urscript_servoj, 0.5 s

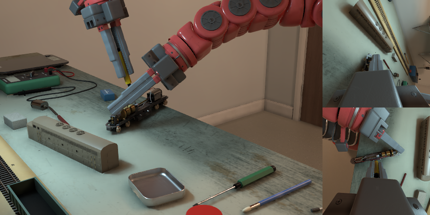R joints 56 29 -26 -4 12 -27 -103, 594 -251 949, -15 27 -95, 98 13 -12, 10. L joints -26 9 -11 15 -48 -13 108, 655 -186 899, 79 -23 -57, 43 -45 78, 0. Torso joints 825. Camera 991 447 1140, -54 -78 -32, -82 58 -3
servoj([0.9824, 0.5026, -0.4573, -0.0685, 0.2161, -0.4783, -1.7956]) # right
rq_move(224) # right
servoj([-0.4601, 0.1530, -0.1905, 0.2604, -0.8454, -0.2199, 1.8820]) # left
rq_move(255) # left
set_torso([0.825])

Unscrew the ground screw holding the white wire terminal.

servoj([0.6805, 0.5924, -0.2988, -0.2027, 0.4035, -0.3823, -0.7444]) # right
rq_move(253) # right
servoj([-0.4578, 0.1539, -0.1910, 0.2585, -0.8421, -0.2209, 1.8803]) # left
